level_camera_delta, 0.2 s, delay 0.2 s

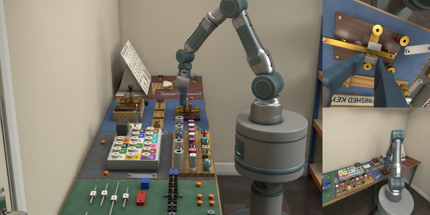R 107 791 2421, -5 99 -14, -5 -14 -99, 29. Base. Camera 1626, 0 32 95, 100 1 0

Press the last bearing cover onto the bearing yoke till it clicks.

R502504500506500513471 B500500500
